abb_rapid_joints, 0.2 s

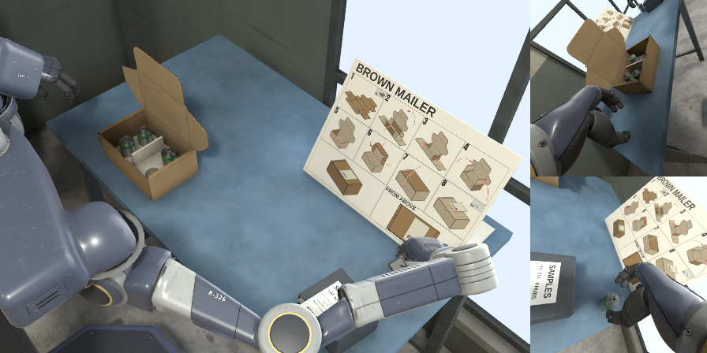R joints 61 85 -74 35 111 -91 -72, 529 -490 892, -9 7 -99, 66 75 -1, 55, tips 15 12 124, 23 82 125, 6 81 125, -10 40 66, -21 39 60. L joints 107 48 -46 111 98 -108 -56, 297 397 926, 25 -2 -97, -63 75 -18, 45, tips 15 -17 125, 24 -77 125, 6 -77 126, -10 -40 66, -21 -39 60. Torso joints 473. Base. Camera -82 -747 1864, 45 49 -75, 73 -68 0
T_ROB_R: MoveAbsJ [60.8,85.4,-73.5,35.0,110.7,-91.5,-71.7], vmax, fine, tool0;
T_ROB_R: g_MoveTo 55.0;
T_ROB_R: Set_thumb [14.7,11.6,123.7];
T_ROB_R: Set_index [23.5,81.8,125.1];
T_ROB_R: Set_middle [6.4,81.4,124.8];
T_ROB_R: Set_ring [-9.7,40.1,66.1];
T_ROB_R: Set_little [-20.9,38.7,60.0];
T_ROB_L: MoveAbsJ [106.6,48.2,-45.9,111.3,98.1,-107.6,-56.0], vmax, fine, tool0;
T_ROB_L: g_MoveTo 45.4;
T_ROB_L: Set_thumb [14.5,-16.7,124.7];
T_ROB_L: Set_index [24.0,-76.9,125.3];
T_ROB_L: Set_middle [6.2,-77.3,125.8];
T_ROB_L: Set_ring [-9.5,-39.7,66.2];
T_ROB_L: Set_little [-21.4,-39.5,59.6];
Set_torso [473.0];
Set_base [0.0,0.0,0.0];

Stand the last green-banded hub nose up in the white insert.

T_ROB_R: MoveAbsJ [60.7,84.9,-73.7,34.6,109.9,-90.4,-72.6], vmax, fine, tool0;
T_ROB_R: g_MoveTo 54.8;
T_ROB_R: Set_thumb [14.8,11.3,123.8];
T_ROB_R: Set_index [23.4,81.7,125.1];
T_ROB_R: Set_middle [6.9,81.8,124.8];
T_ROB_R: Set_ring [-9.8,40.1,65.5];
T_ROB_R: Set_little [-20.7,38.7,60.0];
T_ROB_L: g_MoveTo 45.5;
T_ROB_L: Set_thumb [14.7,-16.5,124.8];
T_ROB_L: Set_index [24.0,-77.0,125.3];
T_ROB_L: Set_middle [6.1,-77.4,125.8];
T_ROB_L: Set_ring [-9.5,-39.7,66.3];
T_ROB_L: Set_little [-21.0,-39.5,59.4];
Set_base [0.1,0.0,0.0];
